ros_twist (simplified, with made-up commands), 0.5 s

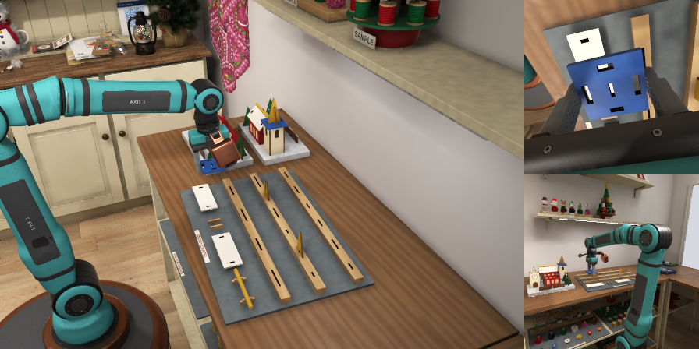R 512 -95 117, 0 -1 -100, 95 -32 1, 69. Base. Camera -140 -1181 893, 51 66 -54, 78 -62 -2

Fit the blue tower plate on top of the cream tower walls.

twist: {linear: {x: 0.127, y: 0.186, z: 0.069}, angular: {x: 0.00, y: 0.01, z: 0.03}}
gripper: {position: 0.059}
cmd_vel: {linear: {x: 0.000, y: 0.000}, angular: {z: 0.000}}
